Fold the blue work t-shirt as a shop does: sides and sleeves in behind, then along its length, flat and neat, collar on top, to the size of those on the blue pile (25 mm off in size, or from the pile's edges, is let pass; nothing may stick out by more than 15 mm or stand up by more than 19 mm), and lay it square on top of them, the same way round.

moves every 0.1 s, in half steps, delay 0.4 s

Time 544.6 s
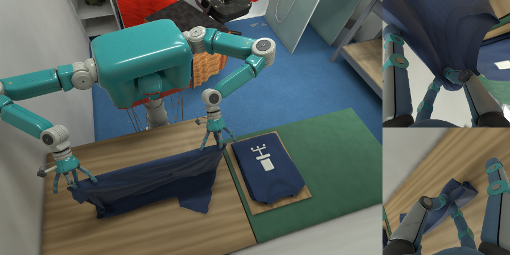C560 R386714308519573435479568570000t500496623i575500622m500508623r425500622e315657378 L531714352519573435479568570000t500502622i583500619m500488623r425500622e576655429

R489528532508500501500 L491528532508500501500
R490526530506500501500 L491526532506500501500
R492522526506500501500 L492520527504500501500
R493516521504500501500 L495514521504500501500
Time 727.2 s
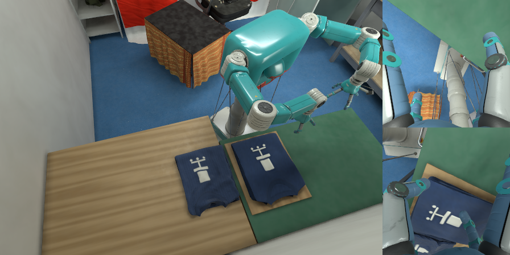C560 R634738392500600500494500400066t500460623i596500608m500540623r404500608e568675364 L706734431499600501512501401126t500572624i594500611m500428624r406500611e735690497

Li503500497 B504486489
B504485492
B504484490
B504483492
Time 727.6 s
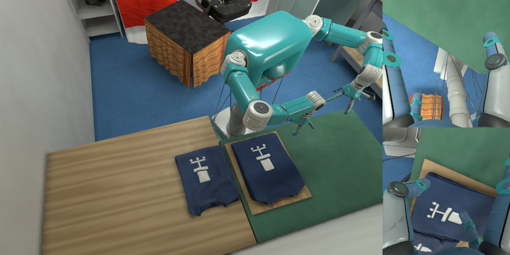C560 R631738388500600500487500401066t500460623i596500608m500540623r404500608e563675364 L704734423499600501506501400126t500572624i594500611m500428624r406500611e738690485

B504482493
B504481493
B504481495
B504480496
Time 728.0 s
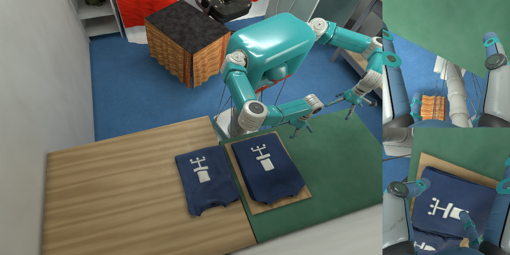C560 R628738383500600500482500402066t500460623i596500608m500540623r404500608e558675364 L703734414499600501500501400126t500572624i594500611m500428624r406500611e741690475

L498496502 B503479496
B503478497
R498496502 B503478496
L498498500 B502477498
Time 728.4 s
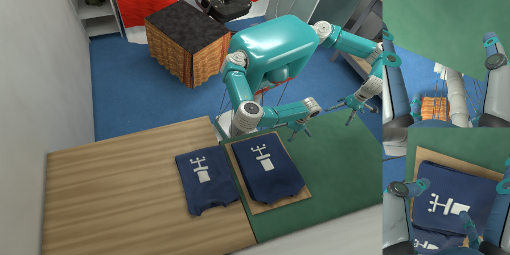C560 R625738380500600500477500403066t500460623i596500608m500540623r404500608e555675364 L702734407499600501495501400126t500572624i594500611m500428624r406500611e742690467

B501476499
B501476496
B501475496
R498498500 B501475497
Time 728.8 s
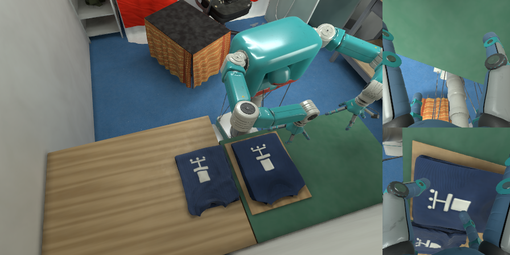C560 R622738376500600500473500404066t500460623i596500608m500540623r404500608e551675363 L700734400499600502491501400126t500572624i594500611m500428624r406500611e743690457

B501475497
B500474499
B499474500
B498474499
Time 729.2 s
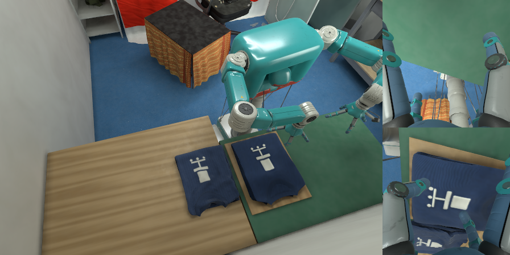C560 R621738374500600500470500405066t500460623i596500608m500540623r404500608e550675363 L699734395499600502488501401126t500572624i594500611m500428624r406500611e744690451

hold
B498474498
hold
hold
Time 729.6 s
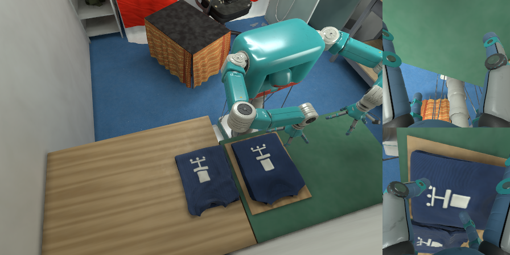C560 R620738373500600500469500405066t500460623i596500608m500540623r404500608e549675362 L699734393499600502487501401126t500572624i594500611m500428624r406500611e744690448

hold
hold
hold
Lr497500497 B500500500
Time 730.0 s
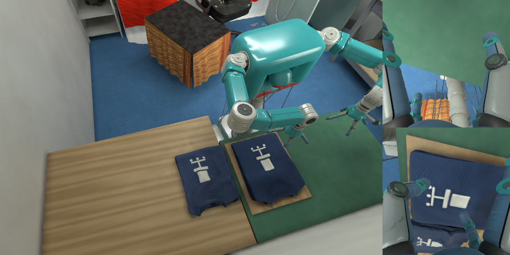C560 R620738372500600500469500405066t500460623i596500608m500540623r404500608e548675362 L699734392499600502487502401126t500572624i594500611m500428624r406500610e744690447

hold
hold
hold
hold
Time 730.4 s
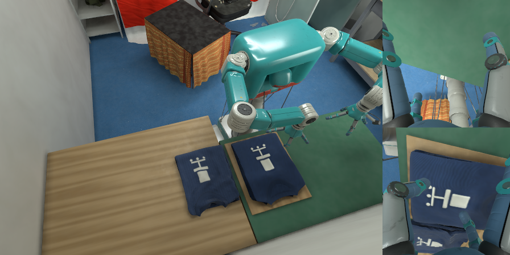C560 R620738372500600500469500405066t500460623i596500608m500540623r404500608e549675362 L699734393499600502487501401126t500572624i594500611m500428624r406500610e744690448

hold
hold
hold
hold
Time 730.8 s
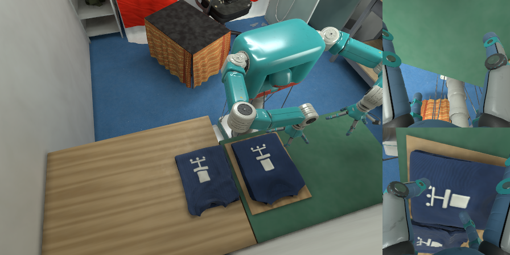C560 R620738372500600500469500405066t500460623i596500608m500540623r404500608e549675362 L699734393499600502487501401126t500572624i594500611m500428624r406500610e744690448

Li503500497
hold
hold
hold
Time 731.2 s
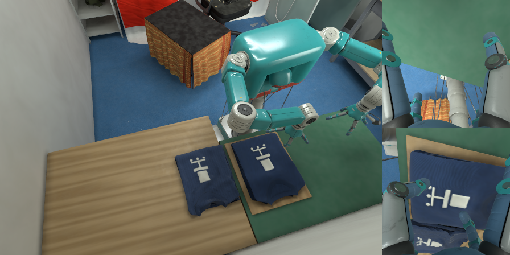C560 R620738372500600500469500405066t500460623i596500608m500540623r404500608e549675362 L699734393499600502487501401126t500572624i594500611m500428624r406500610e744690448

hold
hold
hold
B495500496
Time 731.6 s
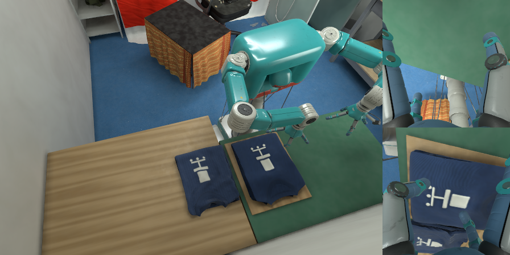C560 R620738372500600500469500405066t500460623i596500608m500540623r404500608e549675362 L699734393499600502487501401126t500572624i594500611m500428624r406500610e744690448

B483500489
B469501479
B457501466
L495494505 B449501461
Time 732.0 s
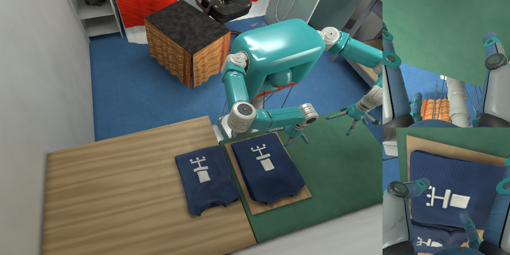C560 R620738372500600500469500405066t500460623i596500608m500540623r404500608e549675362 L699734393499600502487501401126t500572624i594500611m500428624r406500610e744690448

R498498502 B443501454
R498498500 B441501451
B444500450
B450500452
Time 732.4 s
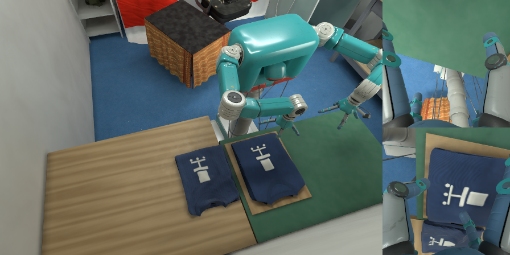C560 R610738387500600500465500406066t500460623i596500608m500540623r404500608e541675377 L690734404499600502482501402126t500572624i594500611m500428624r406500610e739690455

B460499456
B473498463
B486498471
B496498477
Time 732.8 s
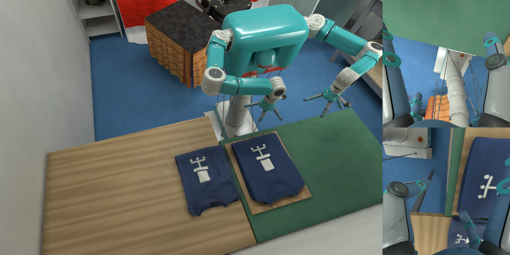C560 R594738411500600500456500410066t500460623i596500608m500540623r404500608e524675407 L675733421499600501473501404126t500572624i594500611m500428624r406500610e729690467

B501497478
B501496474
B501495466
B502494457
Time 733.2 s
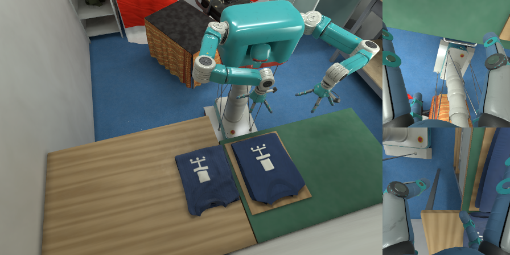C560 R586738421500600500450500413066t500460623i596500608m500540623r404500608e514675425 L667734425499600501467501406126t500572624i594500611m500428624r405500610e723690470

B503493450
L499500496 B503491442
B504490435
R498496502 B505487434
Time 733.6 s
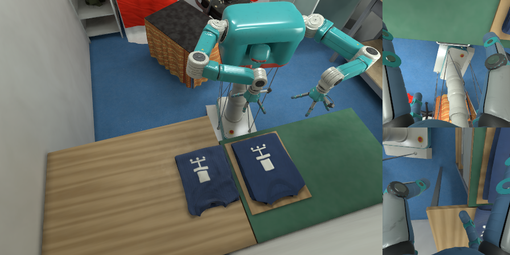C560 R577738423500600500442500419066t500460623i596500608m500540623r404500608e507675432 L658734419499600502458501409126t500572624i594500611m500428624r405500610e719690459

R498498500 B505484432
B505482430
L500498502i503500497 B506480429
L498498500 B507477431
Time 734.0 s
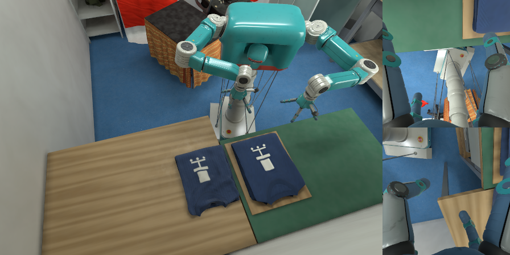C560 R557738428500600500425500433066t500460623i596500608m500540623r404500608e491675455 L636734406500600502439501421126t500572624i594500610m500428624r405500610e703690430

B507474436
B506472445
B506469458
B505467464
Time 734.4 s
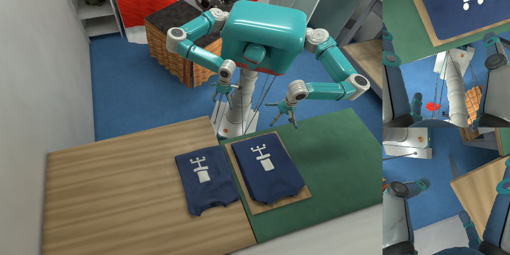C560 R541738437500600500413500450066t500460623i596500608m500540623r404500608e482675474 L613734399500600502424501435126t500572624i594500610m500428624r405500610e686690412

B504465472
L502498502 B503463480
R502496502 L505496503 B502462487
B501461497
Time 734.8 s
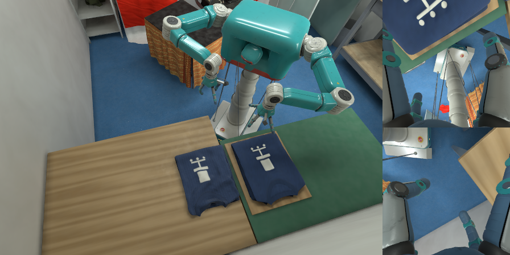C560 R525738448500600500405500470066t500460623i596500608m500540623r404500608e476675497 L588734396501600502412501453126t500572624i594500610m500428624r405500610e661690392

hold
hold
hold
B503500500
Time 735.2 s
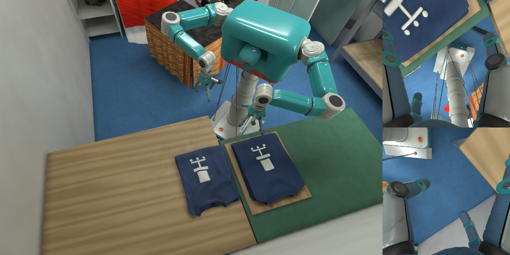C560 R520738451500600500403500476066t500460623i596500608m500540623r404500608e474675507 L579734395501600502409502459126t500572624i594500610m500428624r405500609e650690385

B512500502
B521500496
B523501500
B514501517
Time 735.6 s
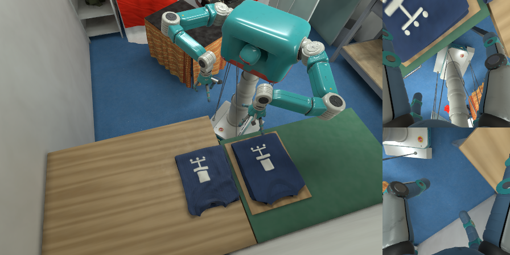C560 R521738450500600500403500475066t500460623i596500609m500540623r404500608e474675504 L580734394501600501409501458126t500572624i594500610m500428624r405500609e651690385

hold
B501502502
B502503498
B503503499
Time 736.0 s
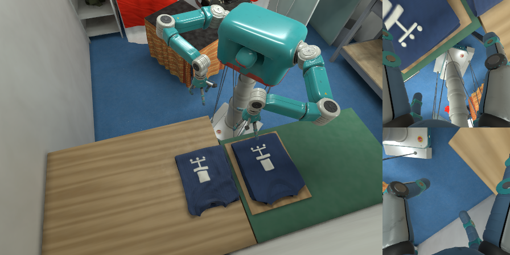C560 R513739444501600500403501477066t500460623i596500608m500540623r404500608e469675502 L572734388501600502409502459126t500572624i594500610m500428624r405500609e643690378

B504503499
B505503499
Lr499500499 B505503500
B506503500
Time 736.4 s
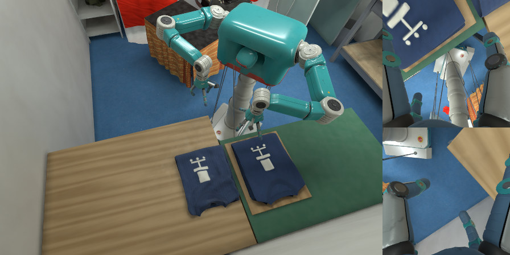C560 R515738443500600500403500475066t500460623i596500608m500540623r404500608e468675498 L574734387501600502409501458126t500572624i594500610m500428624r404500609e646690379

B507503501
B508503501
B508503501
B509503501
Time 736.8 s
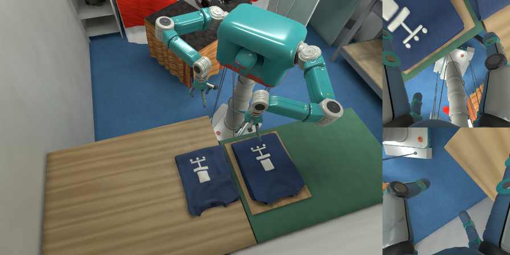C560 R514738441500600500403500475066t500460623i596500608m500540623r404500608e467675496 L573734386501600502409501458126t500572624i594500610m500428624r404500609e644690377

B509503501
B510503500
B510503500
B510504498
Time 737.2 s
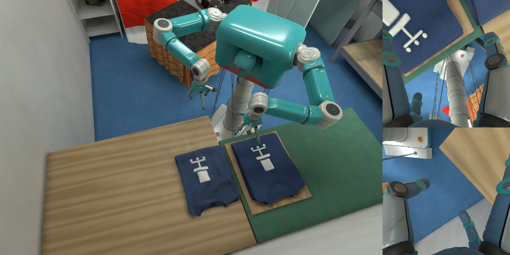C560 R512738438500600500403500474066t500460623i596500608m500540623r404500608e465675493 L572734383501600502410501457126t500572624i595500610m500428624r405500609e643690375

B511504498
B511504498
B510504497
B511504497
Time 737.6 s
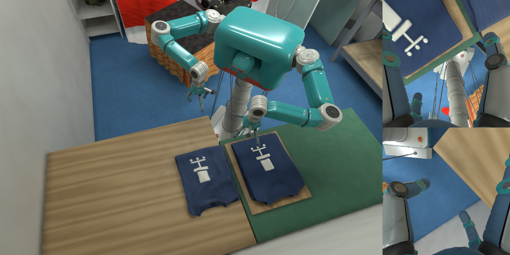C560 R510738433500600500404500474066t500460623i596500608m500540623r404500608e463675488 L571734379501600502410501456126t500572624i595500610m500428624r405500609e642690372

B512504498
B511504497
B510504496
B510504497
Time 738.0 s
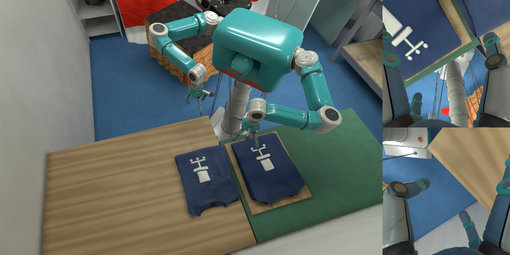C560 R508738429500600500404500473066t500460623i596500608m500540623r404500608e460675484 L569734375501600502410501456126t500572624i595500610m500428624r405500610e640690368

B510504497
B510504498
B509504498
B508504497
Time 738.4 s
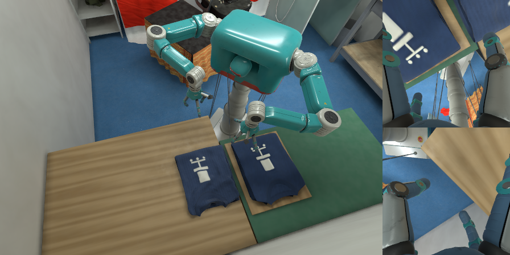C560 R505738425500600500404500472066t500460623i596500608m500540623r404500608e457675478 L567734371501600502411501455126t500572624i595500610m500428624r405500610e638690364

B508504497
B507504498
B506504498
B505504498
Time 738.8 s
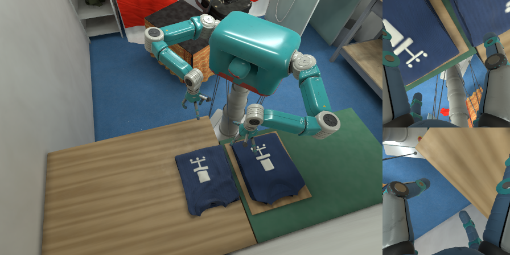C560 R504738422500600500404500472066t500460623i596500608m500540623r404500608e455675476 L565734368501600502411501455126t500572624i595500610m500428624r405500610e636690362

B504504499
hold
B502504499
hold
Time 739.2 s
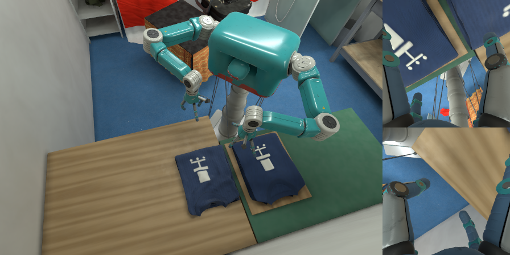C560 R502738419500600500404500472066t500460623i596500608m500540623r404500608e454675473 L564734366501600502411501455126t500572624i595500609m500428624r405500610e634690359

hold
B500500500
hold
hold
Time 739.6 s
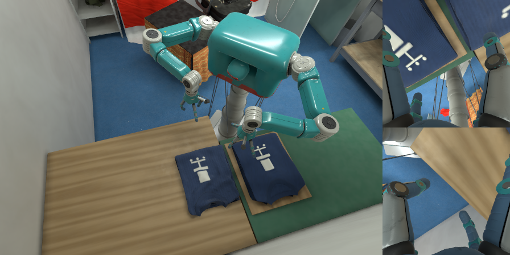C560 R502738419500600500404500472066t500460623i596500608m500540623r404500608e453675473 L563734366501600502411501455126t500572624i595500609m500428624r405500610e634690359

hold
hold
hold
hold
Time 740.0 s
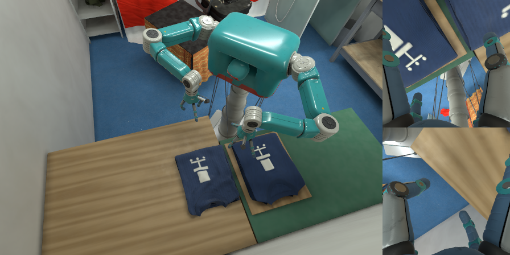C560 R502738419500600500404500473066t500460623i596500608m500540623r404500608e453675473 L563734366501600502411501455126t500572624i596500609m500428624r405500610e634690359

hold
Li501500499
hold
B500500500
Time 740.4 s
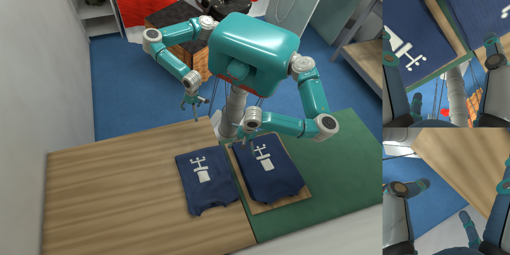C560 R502738419500600500404500473066t500460623i596500608m500540623r404500608e453675473 L563734366501600502411501455126t500572624i596500609m500428624r405500610e634690359

hold
hold
hold
hold
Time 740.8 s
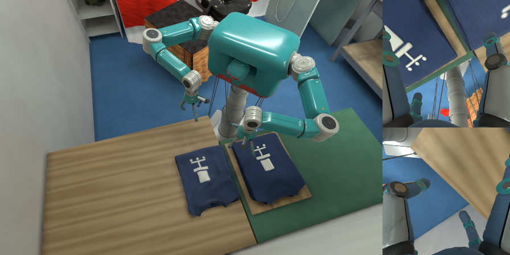C560 R502738419500600500404500473066t500460623i596500608m500540623r404500608e453675473 L563734366501600502411501455126t500572624i595500609m500428624r405500610e634690359

hold
R500502502e498512500 L500502502
R500516502e496536499 L500516502e500520498
R502532502e495558497 L502532502e500538498
R502544500e495570497 L502544500e500548498
R502548500e495568497 L500548500e500548498
R500544502e495560497 L500542502e500544498
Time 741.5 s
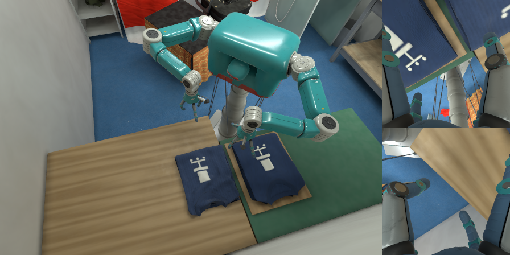C560 R502738419500600500404500473066t500460623i596500608m500540623r404500608e453676473 L563734366501600502411501455126t500572624i595500609m500428624r405500610e634690359

R500534502e498550498 L500534502e499538496
R502534502e497552496 L502534502500500500500e499542496
R502538502e497558496 L502538502e499546496
R500536500e497556496 L500536502e499542496
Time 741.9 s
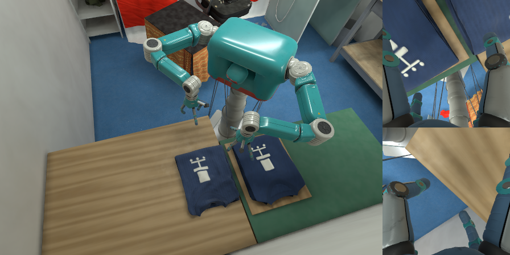C560 R502748419500600500404500473066t500460623i596500608m500540623r404500608e452690472 L563744365501600502411502455126t500572624i595500610m500428624r405500610e634700358

R500524502e497548496 L500524502e497536496
R502508502e497532496 Le497522496
Re500514498
hold
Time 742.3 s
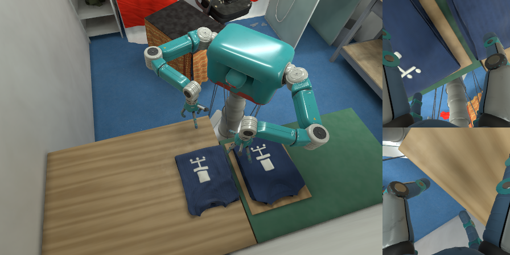C560 R502757419500600500404500473066t500460623i596500608m500540623r404500608e451702472 L563753366501600502411502455126t500572624i595500610m500428624r405500610e633709357

hold
hold
R502500500 L500500498t500497500i501500499m500503500r499500499
R506498497 L499498494t500489500m500512500
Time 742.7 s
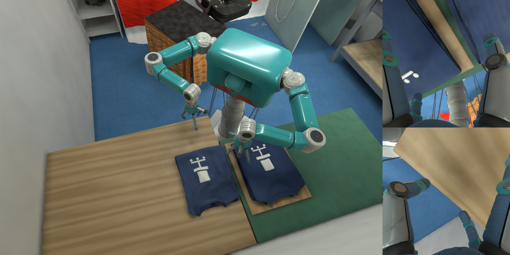C560 R502760419500600500404500473066t500460623i596500608m500540623r404500608e451709471 L563756366501600502410502455126t500572624i595500610m500428624r405500610e633714357

R509498491 L497498490500502500500t500489499
R511498482498500500500 L496498484t500490499m500510499
R517498475 L492498477498504500500t500493499m500509499
R522498472498498498500 L492498471t500494500m500510499
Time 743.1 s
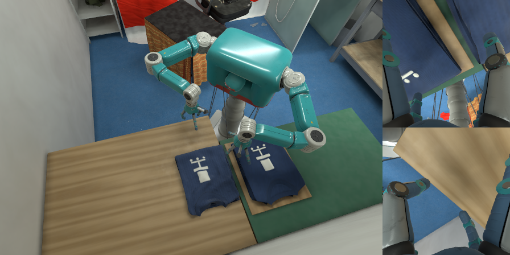C560 R502760419500600500404500473066t500460623i596500608m500540623r404500608e451709471 L563756365501600502411502455126t500571624i595500610m500428624r405500610e633714357

R525498466496498499500 L491498465498504500500t500495500m500511500
R528498459 L488500459500506500500t500495500m500512500
R530498457496500501500 L488500457500506502500t500493500m500512500
R530498457 L488502457498506502500t500492500m500505500
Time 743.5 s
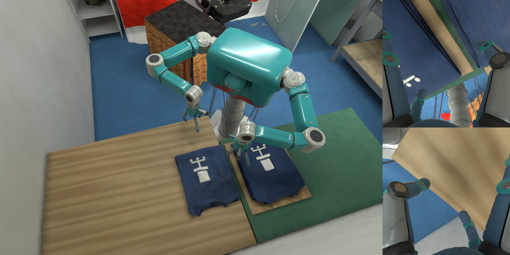C560 R504760415500600499404500473066t500460623i596500608m500540623r404500608e453709467 L561756362501600502410502457102t500558623i595500610m500442623r405500610e632714357

R530496459496498499500 L488502457498506500500t500492500m500505500
R530496457496498499500 L486500458498506500500t500492500
R528498455 L486500458498506500500t500501500m500506499
R528500457496500501500 L488502457498506500500t500488498i499500500m500522495r501500500
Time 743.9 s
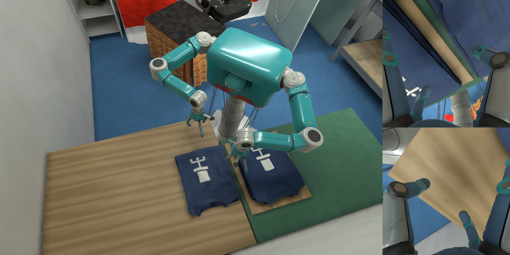C560 R510761406501600497404500472066t500460623i596500608m500540623r404500608e459710460 L559757353501600502408501460082t500551623i595500610m500456623r405500610e630714357

R528498457494498499500 L490502457498506500500t500496500i501500499m500505500r499500499
R530498457 L488502459498506500500t500498500i503500497m500495501r497500497
R530498457496500499500 L488504459498506500500i502500498r498500498
R528498457 L488504457498506500500i503500497m500492501r497500497
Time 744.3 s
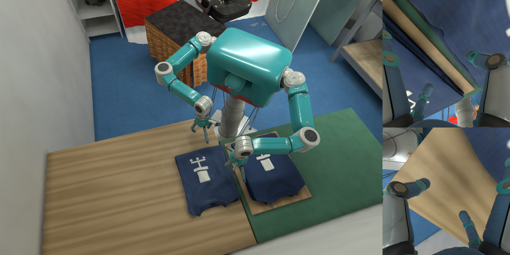C560 R517761395502600495404500471066t500460623i596500608m500540623r404500608e469710451 L555758342501600501406501465068t500544623i595500610m500462623r405500610e625713357

R528500457496500501500 L488504459i503500497r497500497
R528502457496500499500 L488504459496500501500i503500497r497500497
R526504458496500499500 L490508459
R526506460494500499500 L490510461
